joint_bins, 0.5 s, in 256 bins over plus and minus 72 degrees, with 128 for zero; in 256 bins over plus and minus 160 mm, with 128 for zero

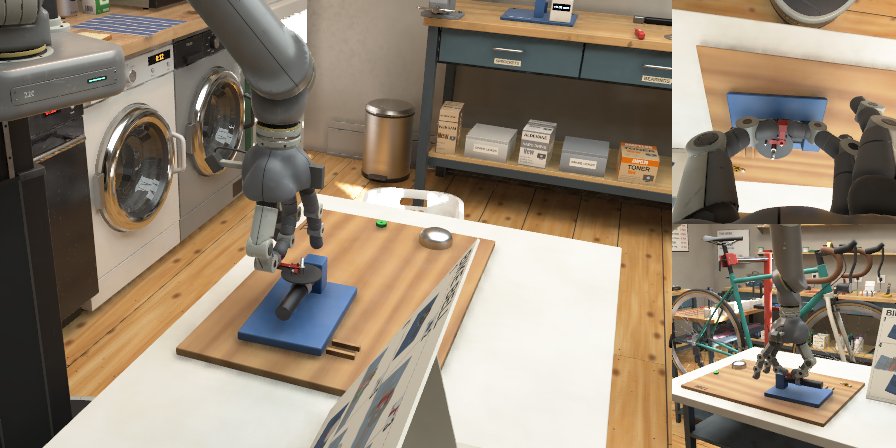R joints 21 47 36 108 -55 46 -82, 577 66 951, 0 0 -100, -35 94 0, 9, tips 0 -19 157, 30 95 176, 0 14 160, -30 95 177. Torso joints 890. Camera 1243 -713 1478, -53 74 -42, 80 60 4

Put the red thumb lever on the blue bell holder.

128 128 128 128 128 128 128 31 128 124 128 128 133 126 128 135 129 128 133 126 128
